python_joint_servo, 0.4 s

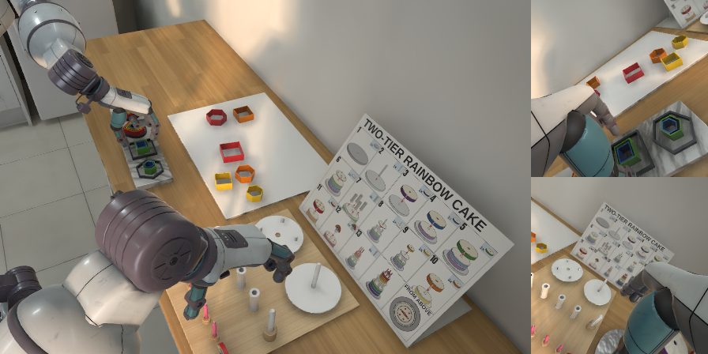R joints 131 100 -60 114 -86 87 -165, 518 -584 1126, 0 0 -100, 100 0 0, 119, tips 21 -14 152, 30 130 154, 6 130 155. L joints 142 48 -98 139 61 -81 87, 588 65 925, 3 0 -100, -99 14 -3, 35, tips 22 -19 153, 22 -95 155, 9 -54 88. Torso joints 283. Base. Camera 339 -887 1711, 42 58 -70, 84 -54 6
right.servo_j([2.291, 1.749, -1.039, 1.995, -1.492, 1.518, -2.872])
right.gripper.move(0.119)
right.move_thumb(0.021, -0.014, 0.152)
right.move_index(0.030, 0.130, 0.154)
right.move_middle(0.006, 0.130, 0.155)
left.servo_j([2.482, 0.835, -1.716, 2.425, 1.070, -1.406, 1.521])
left.gripper.move(0.035)
left.move_thumb(0.022, -0.019, 0.153)
left.move_index(0.022, -0.095, 0.155)
left.move_middle(0.009, -0.054, 0.088)
torso.move(0.283)
base.move(0.000, 0.000, 0.000)

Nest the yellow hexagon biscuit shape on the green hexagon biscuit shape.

right.servo_j([2.292, 1.748, -1.037, 1.993, -1.492, 1.520, -2.873])
left.servo_j([2.518, 0.743, -1.688, 2.309, 1.149, -1.322, 1.388])
left.gripper.move(0.032)
left.move_thumb(0.022, -0.022, 0.153)
left.move_middle(0.009, -0.054, 0.092)
torso.move(0.281)
